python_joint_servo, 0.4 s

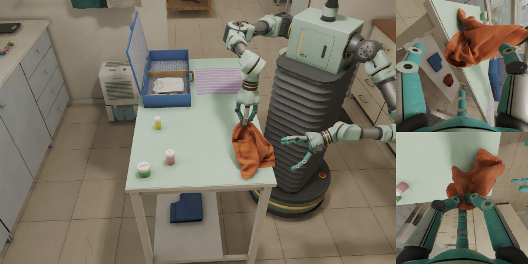R joints 101 9 -97 66 -114 97 113, 622 -13 1031, 16 6 -98, -8 100 5, 2, tips 0 -6 148, 9 7 148, -7 6 148. L joints 21 53 -45 119 -148 28 14, 507 149 886, 67 -64 -37, 36 -16 92, 142, tips 0 81 147, 70 -40 147, -70 -40 147. Torso joints 375. Base. Camera 1492 515 1855, -56 -50 -66, -67 75 -1
right.servo_j([1.759, 0.157, -1.698, 1.155, -1.983, 1.693, 1.974])
right.gripper.move(0.002)
right.move_thumb(0.000, -0.006, 0.148)
right.move_index(0.009, 0.007, 0.148)
right.move_middle(-0.007, 0.006, 0.148)
left.servo_j([0.375, 0.927, -0.791, 2.074, -2.585, 0.488, 0.250])
left.gripper.move(0.142)
left.move_thumb(0.000, 0.081, 0.147)
left.move_index(0.070, -0.040, 0.147)
left.move_middle(-0.070, -0.040, 0.147)
torso.move(0.375)
base.move(0.000, 0.000, 0.000)

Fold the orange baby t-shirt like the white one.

right.servo_j([1.846, 0.159, -1.669, 1.172, -1.974, 1.723, 1.983])
right.gripper.move(0.029)
right.move_thumb(0.000, 0.019, 0.132)
right.move_index(-0.020, -0.011, 0.125)
right.move_middle(0.022, -0.012, 0.124)
left.move_thumb(0.000, 0.081, 0.146)
left.move_middle(-0.070, -0.041, 0.147)
